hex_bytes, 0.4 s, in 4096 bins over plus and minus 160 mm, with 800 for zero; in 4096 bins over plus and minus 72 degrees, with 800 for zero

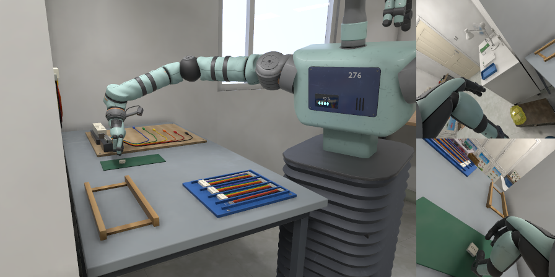R -284 298 926, 0 100 0, 15 0 -99, 15, tips 14 20 90, 14 58 92, 5 37 62. L 291 -56 485, 0 100 0, 68 0 74, 81, tips 13 10 103, 18 -89 104, 3 -90 105. Base. Camera 330, 0 25 97, 100 0 0

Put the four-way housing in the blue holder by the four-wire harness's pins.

80B80395A800800800D0B8008008008008008008008008008037FC801800800800000800800800800800800800800800800800800
